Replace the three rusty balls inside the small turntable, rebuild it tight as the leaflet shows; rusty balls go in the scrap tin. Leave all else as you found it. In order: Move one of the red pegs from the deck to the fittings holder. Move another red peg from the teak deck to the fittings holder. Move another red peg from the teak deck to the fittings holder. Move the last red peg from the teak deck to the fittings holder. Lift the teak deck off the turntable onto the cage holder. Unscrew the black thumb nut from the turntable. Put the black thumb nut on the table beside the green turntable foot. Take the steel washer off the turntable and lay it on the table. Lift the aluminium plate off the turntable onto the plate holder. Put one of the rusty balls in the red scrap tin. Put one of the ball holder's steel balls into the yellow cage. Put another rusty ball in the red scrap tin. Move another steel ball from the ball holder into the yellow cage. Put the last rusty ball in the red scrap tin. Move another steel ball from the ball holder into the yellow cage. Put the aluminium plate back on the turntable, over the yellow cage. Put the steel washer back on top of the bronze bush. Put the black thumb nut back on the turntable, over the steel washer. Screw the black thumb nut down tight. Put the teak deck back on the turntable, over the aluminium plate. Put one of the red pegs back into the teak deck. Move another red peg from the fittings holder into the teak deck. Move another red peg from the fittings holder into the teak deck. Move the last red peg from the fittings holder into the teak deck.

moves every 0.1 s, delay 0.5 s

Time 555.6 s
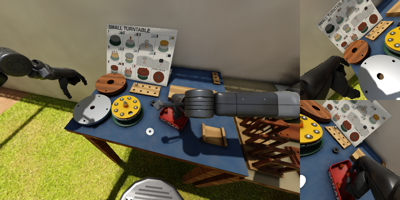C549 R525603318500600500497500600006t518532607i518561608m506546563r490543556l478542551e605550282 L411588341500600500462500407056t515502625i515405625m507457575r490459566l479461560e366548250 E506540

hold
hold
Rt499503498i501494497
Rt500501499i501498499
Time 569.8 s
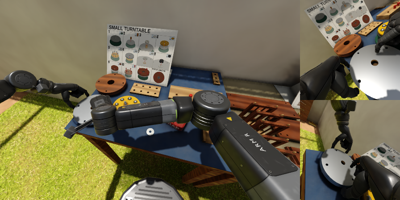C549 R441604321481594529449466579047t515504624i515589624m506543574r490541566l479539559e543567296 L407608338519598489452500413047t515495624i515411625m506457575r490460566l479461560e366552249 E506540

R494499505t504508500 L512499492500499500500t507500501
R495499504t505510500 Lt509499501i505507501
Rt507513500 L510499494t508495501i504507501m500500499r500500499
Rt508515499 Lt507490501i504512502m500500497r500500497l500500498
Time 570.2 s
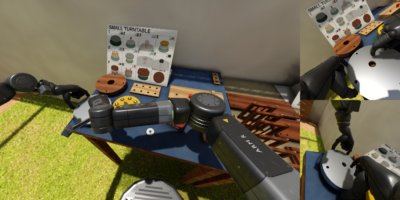C549 R439604321482594528449466579051t512500623i515589624m506543574r490541566l479539559e540568295 L408608337519598490455500411048t511496624i513408625m506457575r490460566l479461560e366551247 E506540

Rt509517499 Ll500500497
Rt509518498 Lm500500497r500500497
R498497504t508519498 L509498495m500500497r500500497l500500497
R497495504t507520498 L509496495
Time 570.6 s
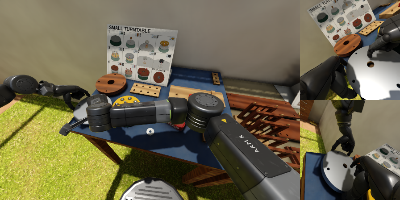C549 R437604322483595527449468579055t508496623i515589624m506543574r490541566l479539559e539568295 L409608336518598492458500409052t508497624i511404624m506457574r490460566l479461560e365551245 E506540

R497492504t507520498 L509494495m500500497r500500497l501499498
R497490503t506521497 L510492494m500500497r500500497l501499498
R497488503t506521497 L510492494
R497488503t506521497 L511492493m500500497r500499498l500499498
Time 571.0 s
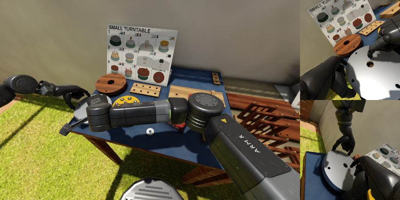C549 R437604322483595527448468579053t509498623i515589624m506543574r490541566l479539559e538568295 L409607336518598492458500409050t506494624i511402624m506457571r490460563l479461557e365551245 E506540

R497489504t506521497 L511494494
hold
Rt507521496 Lm500499499r499499499
Rt508521496
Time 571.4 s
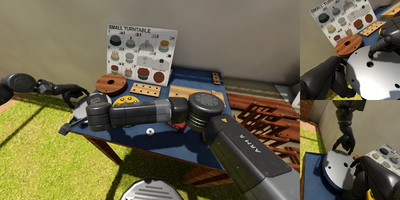C549 R437603321483595527448468579050t508501623i515589624m506543574r490541566l479539559e539568294 L409606336518598492459500409050t506493624i511401623m506457567r490460559l479460554e365551245 E506540

R497495503
hold
Rt509519497
hold
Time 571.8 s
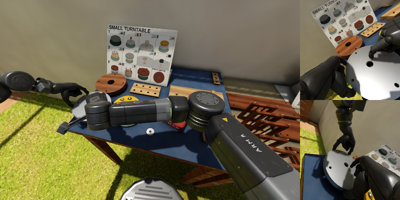C549 R437601322483595527449468579047t505504623i515589624m506543574r490541566l479539559e539567295 L409604336518598492459500409050t506493624i511400623m506456564r490459558l479459552e365551245 E506540

Rt509518497
R496494504 L511498493
R496485504t509518498 L511490493
R497476504t509517498 L511481493498503499500
R497468504e494482502 L511474493
R497467503501500502500e495474503 L511471493498504499500
R496466503t510518498e494466503 L511470494
R497466503500501502500e495463502 L511470494498504499500
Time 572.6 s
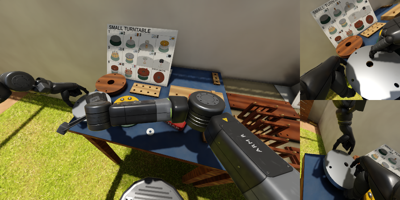C549 R438601322483595528449468579046t506505623i515589624m506543574r490541566l479539559e539567295 L409604336518598492459500409050t506492624i511400623m506456564r490459558l479459552e365551245 E506540

R500467503e497464501 L513472494
R505470503e502472501 L519474493
R517479501e515484503 L531482491
R530488500t508519498 L544490490
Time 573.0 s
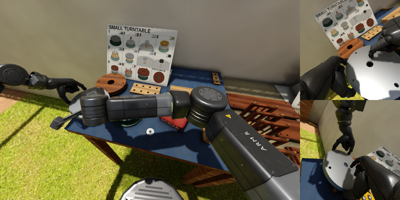C549 R438593322483595527449468579049t506503623i515589624m506543574r490541566l479539559e539561296 L409596336519598491460500408050t506492624i511400623m506456564r490459558l479459552e365550245 E506540

R541493498 L555496488498504499500
R547495497 L560498488e505495518
R548495497 L562498487
R548496497501501501500e545499498 L562498486
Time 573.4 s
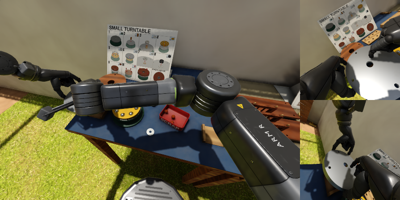C549 R439583322483595527449468580049t507502623i515589624m506543574r490541566l479539559e540549297 L410586336519598490460499409050t505492624i511400623m506456564r490459558l479459552e366549246 E506540

R547495496t508520499e545498495 L561498486
R546496496 L559500486
R538500497e538511492 L552503487
R528506499t508521499e527515493 L541508489
